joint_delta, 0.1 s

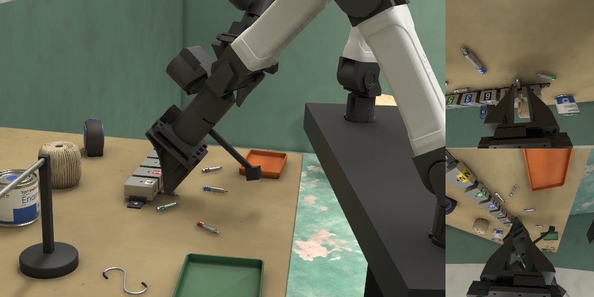R joints 30 -6 123 24 75 -19, 354 -96 147, 39 52 -76, -81 59 -2, 24. L joints 36 33 105 7 102 16, 462 37 20, 59 -17 -79, 28 96 0, 24. Camera 419 1121 461, -4 -95 -32, -100 2 4

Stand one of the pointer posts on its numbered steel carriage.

L500507505488501500500
